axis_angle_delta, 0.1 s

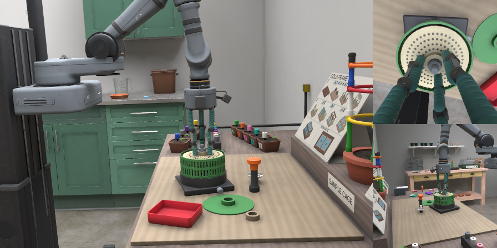R 510 -10 133, 1 0 -100, 86 -51 1, 37. Base. Camera 514 -1223 439, -4 98 -18, 100 4 -4

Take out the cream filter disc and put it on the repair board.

position: -0.1 0.0 2.8; rotation: 0.09 0.99 0.09 0.1; gripper: 3.4
base: 0.0 0.0 0.0
